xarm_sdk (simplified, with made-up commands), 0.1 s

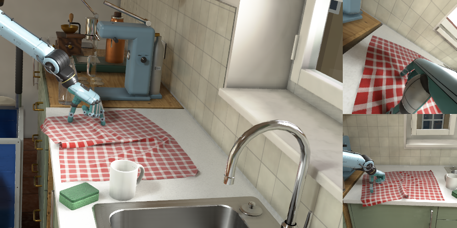R 497 528 16, 0 1 -100, 25 97 1, 76, tips 19 -10 147, 18 117 150, 8 52 88, -12 48 79, -25 47 71. Camera 2249 284 711, -89 30 -34, 28 95 11
arm.set_servo_cartesian([496.7, 527.8, 15.8, 179.6, 0.0, 165.6])
arm.set_gripper_position(567)
arm.move_thumb(18.5, -9.6, 146.8)
arm.move_index(18.0, 116.8, 149.5)
arm.move_middle(7.8, 51.9, 88.4)
arm.move_ring(-11.6, 47.9, 79.1)
arm.move_little(-25.1, 46.8, 70.6)

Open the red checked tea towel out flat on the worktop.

arm.set_servo_cartesian([481.9, 534.9, 12.4, 180.2, 0.2, 163.1])
arm.set_gripper_position(546)
arm.move_thumb(18.8, -8.2, 147.2)
arm.move_index(18.2, 113.6, 150.2)
arm.move_middle(7.7, 51.2, 88.2)
arm.move_little(-24.8, 46.9, 70.8)
